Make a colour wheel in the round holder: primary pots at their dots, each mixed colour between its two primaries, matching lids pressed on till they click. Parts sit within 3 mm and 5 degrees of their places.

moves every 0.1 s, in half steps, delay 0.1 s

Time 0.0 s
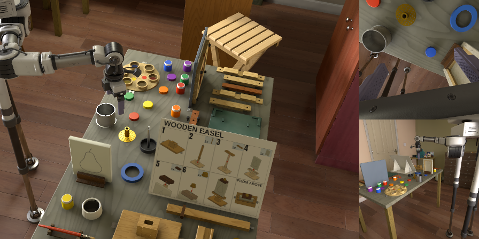C545 R460806568500600501545501410110e371758561

hold
B503502495
B512508481
B524515462
B534521446
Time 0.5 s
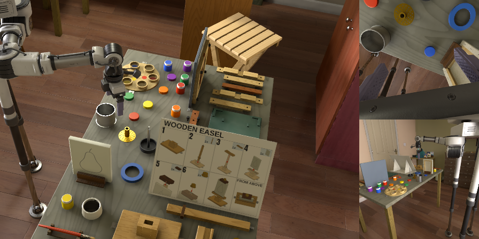C545 R460806565500600501542501409110e370758561

B540524438
B541524437
B536522443
B528517456
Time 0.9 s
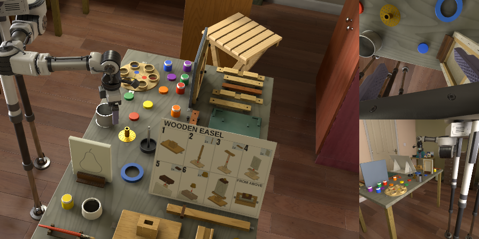C545 R459806554500600501526501403110e370758564

B516510474
hold
hold
hold
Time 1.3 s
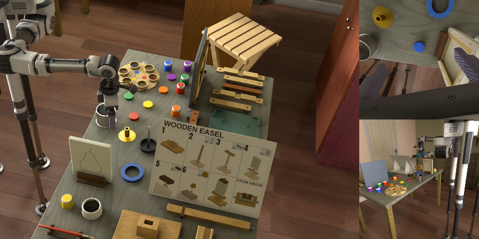C545 R458806550500600501520501402110e369758566

hold
hold
hold
hold
R513504520500500498460
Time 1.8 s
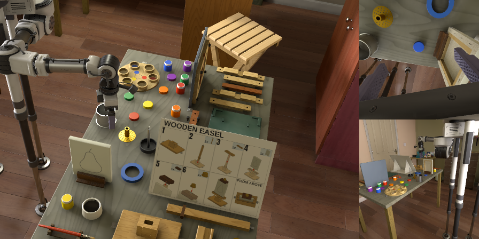C545 R458806550500600501520501402110e369758566

R529510542500500498460
R547518568499500496460
R558524584501500494460e538506498
R565526595501500492466
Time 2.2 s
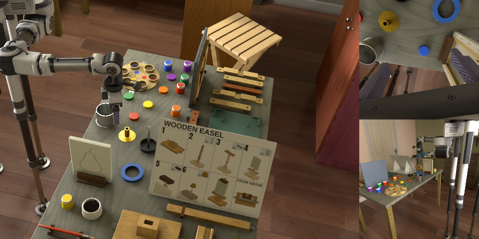C545 R463808557501600500520500402092e372760566

R568524597501500492500
R568524597503500491500
R568524597502500490500e557512503
R566524597502500490500e557512505
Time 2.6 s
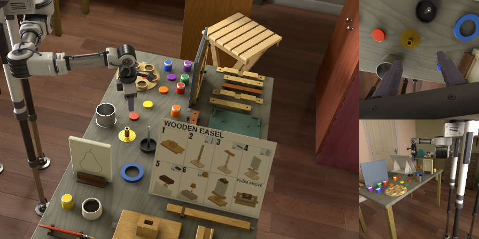C545 R476812576507600501520500402058e382762566

R566524597502500490500e562510509
R568524597502500490500e567510512
R568524597502500490500
R568524597502498490500
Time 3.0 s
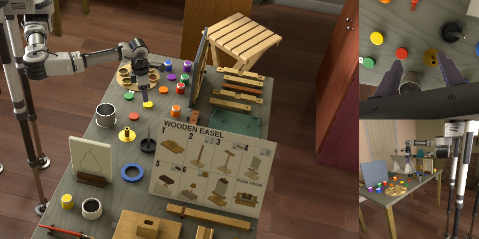C545 R489817596513599502519500402058e395764567

R568524597502498488500
R568524597502500488500e575516527
R566524597502500490500e574510531
R566524597502500490500e577510537
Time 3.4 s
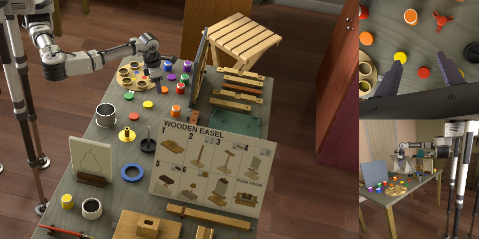C545 R502822615521598504520500402058e409767572

R568524597502500490500e575512541
R568522597502500490500
R568524597502500490500
R565530595503500491500
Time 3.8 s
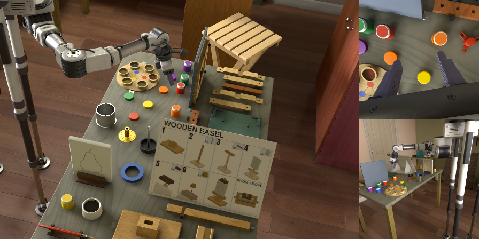C545 R515827635527596505520500402058e425769580

R560542588503500491500e570524558
R547556570e549526545
R534564547501500494500
R518558524
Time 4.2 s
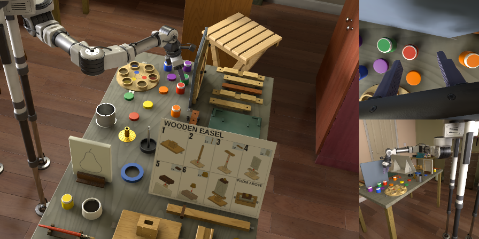C545 R527835652531595507520500402058e439774591

R507544509
R502522502500500498500
R500508500
hold
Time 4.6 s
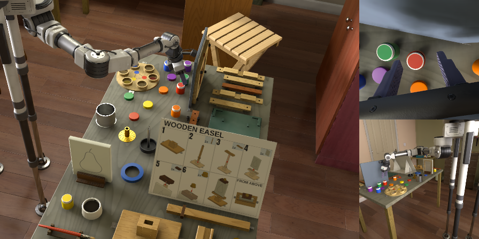C545 R530845656533594507520500402058e441780594

hold
hold
R496520511
R493540521
R493562519e508526511
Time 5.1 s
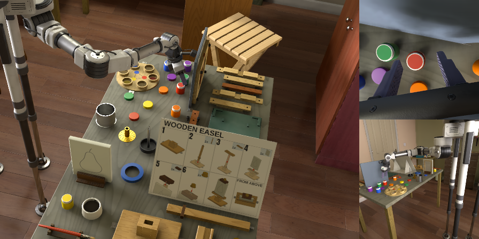C545 R529846656534594506519500402058e441780594

R497566509e503528508
R500560502e503528508
R500548502502500500480e498526502
R502528500
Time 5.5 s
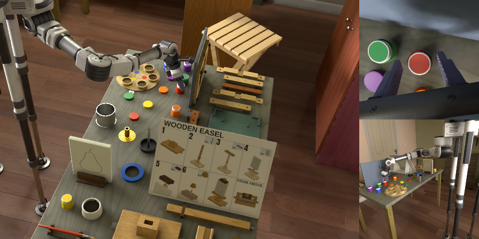C545 R528858659533594507520500402058e442786596

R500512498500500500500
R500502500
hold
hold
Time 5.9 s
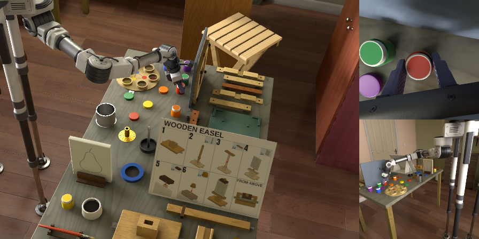C545 R529862659534594507520500402042e442788596

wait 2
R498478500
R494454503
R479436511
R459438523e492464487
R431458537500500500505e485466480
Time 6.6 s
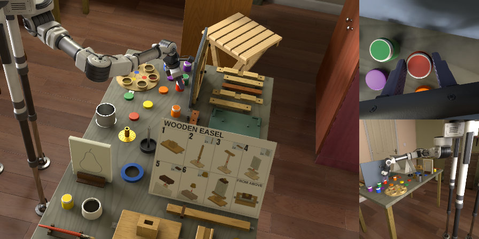C545 R527854660534594507520500402043e441785595

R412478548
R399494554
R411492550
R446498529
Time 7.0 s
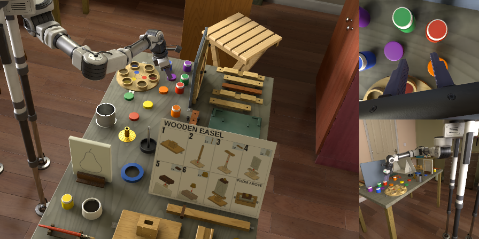C545 R511848668534594507520500402038e439780591

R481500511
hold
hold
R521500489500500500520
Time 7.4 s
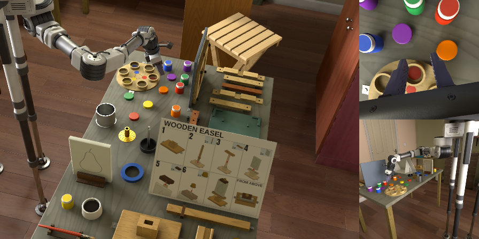C545 R504848672534594507520500402038e438780591

R543500475
R573502460
R588502452e512500512
R590504452
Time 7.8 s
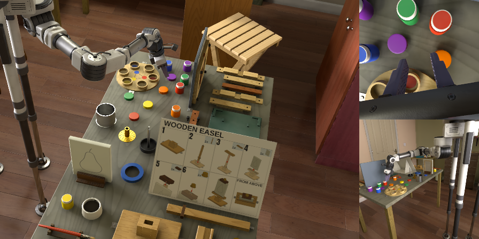C545 R512848668534594507520500402042e439781591

R574506458
R549516474
R526522488
R509518495
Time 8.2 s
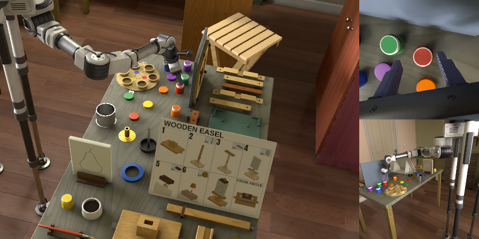C545 R527850660533594507520500402058e441783594

R502508498
hold
hold
hold
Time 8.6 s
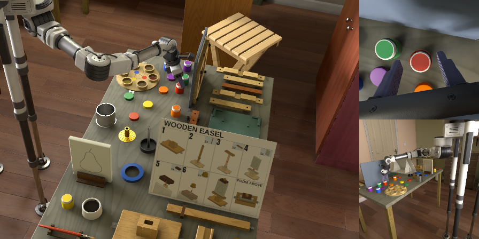C545 R528852659534594507520500402058e442784594

R500512500
R500524500
R500534500e505512507
R500536500
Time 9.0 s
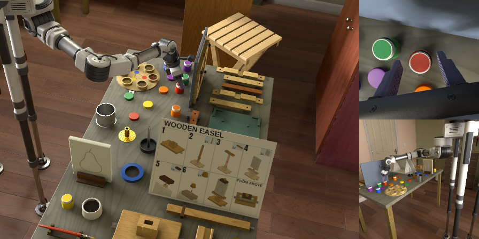C545 R528855659534594507520500402058e441785595

R500534500
R500530500500500500480
R502516500
R500506500
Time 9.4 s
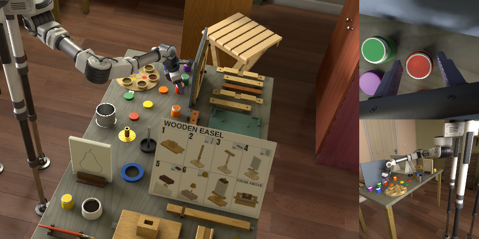C545 R528861659534594507520500402058e442788595

hold
hold
hold
hold
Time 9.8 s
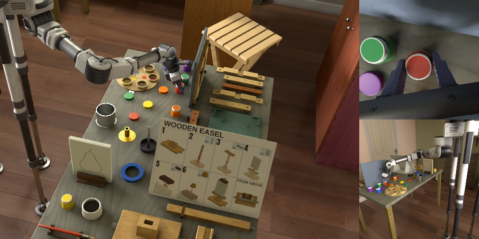C545 R528862659534594507520500402042e442789596

hold
R500478500
R496454503
R481436511e494462487
R459438523e492460485
R431456537e485470480
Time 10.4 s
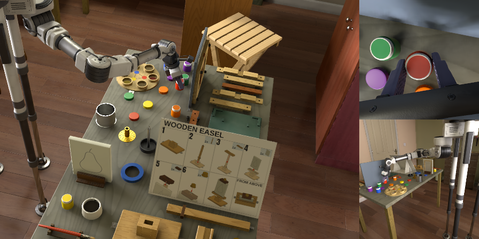C545 R526855660534594507520500402042e441785594

R412476548e485486484
R401492554e488494488
R403494553e493496493
R412500548e498500498
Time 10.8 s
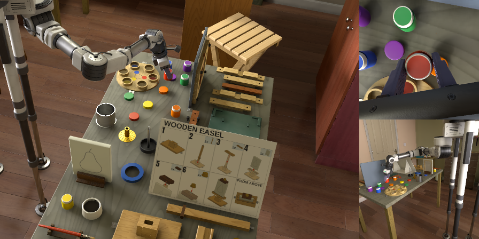C545 R510848669534594507519500402042e438781591

R427506540e500502500
R453516525e503506504
R478522512
R492518503
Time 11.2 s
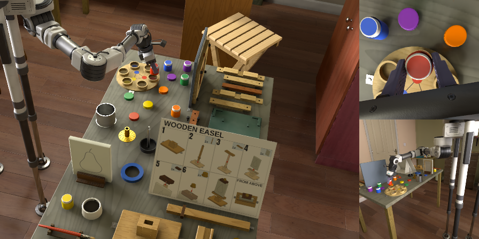C545 R496849677534594507519500402042e438781591

R498508502
hold
hold
hold
R500508498
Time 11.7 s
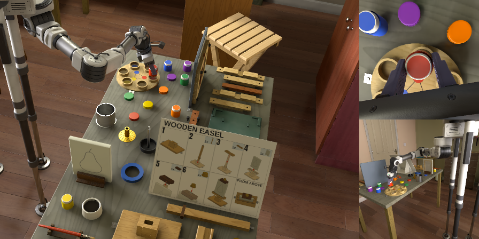C545 R495852677534594507520500402042e438783591

R499518496
R499522496
R500518498
R500518500
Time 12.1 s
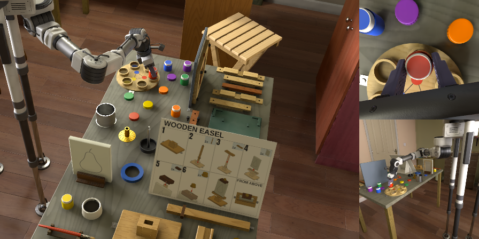C545 R495855677534594507520500402042e438784591

R500520500
R500520500
R500514500
R500506500
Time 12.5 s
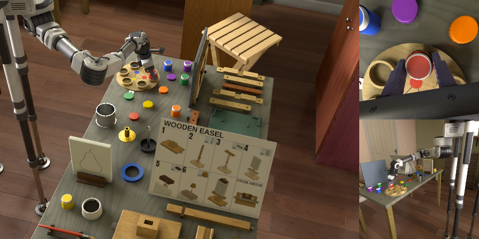C545 R495859677534594507520500402042e438787591

hold
hold
R500502500500500500514
hold
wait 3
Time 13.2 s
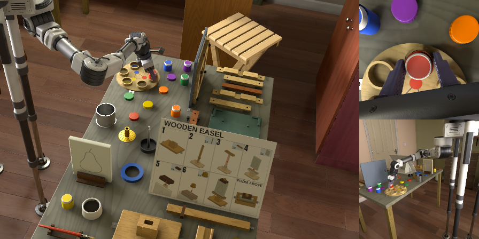C545 R495859677534594507520500402053e438787591

hold
R500486500
R498462500e502470498
R498438486
R496426464500502500500
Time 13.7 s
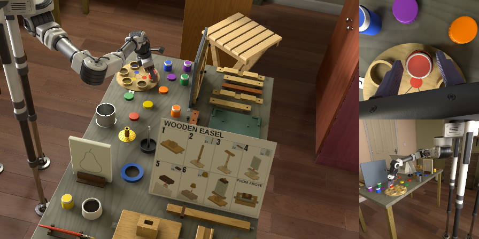C545 R495857677534594507520500402056e438786591

R492434432500506502503
R490452406499510504500e435468443
R486470387499514504500
R486480381499516504500
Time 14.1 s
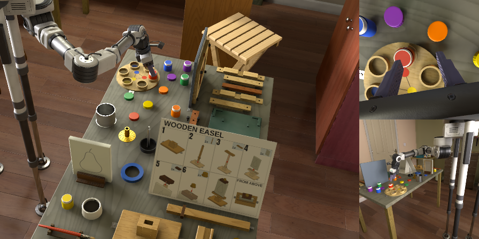C545 R493844665533594505516500401056e430778583

R487484379501518504500
R489484378499518504500e416478456
R489484378499518506500e422472466
R490482380499520506500e429476473
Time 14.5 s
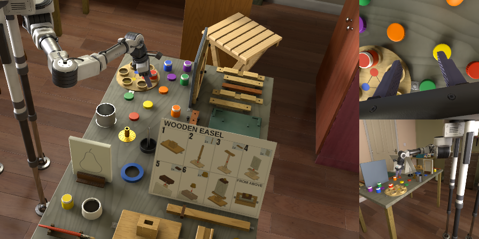C545 R491840641531595502504500400059e412775573

R491480380501520506500e434486478
R493478380501522504500e441484483
R493482380501522506500e445488486
R494478382499522506500e452490489
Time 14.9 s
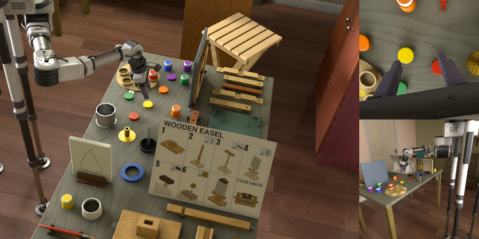C545 R490836617527596498491500400059e398771568

R496476381501522506500e458488492
R496474381501524506500e467484495
R493478380501524506500e473490496
R494478382501524506500e479492497
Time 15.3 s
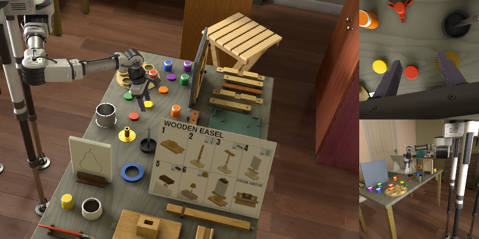C545 R489832593522597495475501403059e390769566

R492478382501524506500e484492498
R490480382501524504500e490492500
R486482381501526504500e492496499
R484482381503526506500e498494500
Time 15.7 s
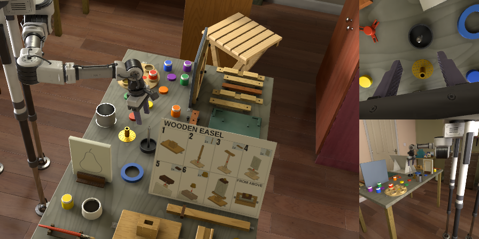C545 R487828569518598493459500409059e386767566

R480486382503524506500e506494501
R476490382503524506500e504498501
R472494385503524504500e508500501
R466496386503524504500
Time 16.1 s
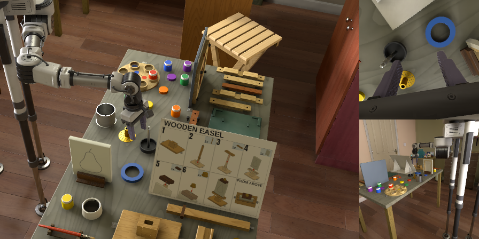C545 R483825545512599492444501417059e387767566

R458500387503524506500
R451502390503524506500
R441506396503524504500
R430508404503524504500e500502500
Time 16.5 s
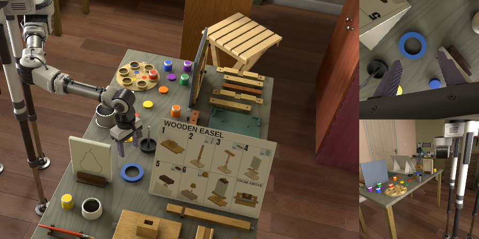C545 R475825522508599493431501427059e389768566

R419508411503522504500
R411506423503522504500
R399508437503522504500
R391508450503520504500e446504492
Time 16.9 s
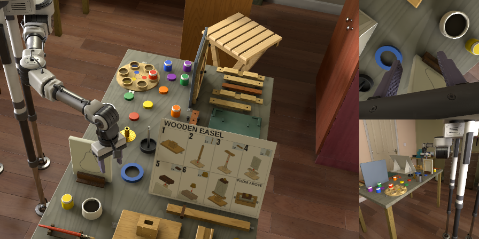C545 R460826504504600495421500439059e388769566

R386512459503520504500e435498496
R386520467504518501500
R392540472504518501500
R406562478504518501500
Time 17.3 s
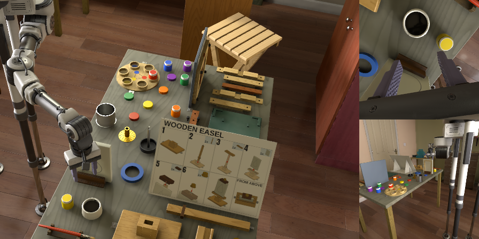C545 R438829496502600497413500451059e376770564

R429580483503516504500
R454588489503512504500e486542500
R477580493502510502500e500534500
R490562498502508500500
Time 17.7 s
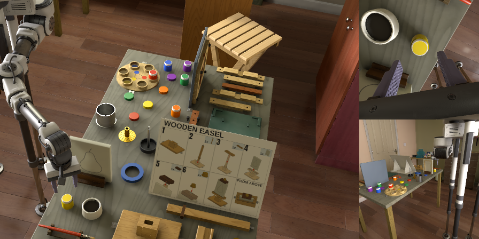C545 R423843492500600499408500460059e368778564

R496538499
R500516500
hold
hold
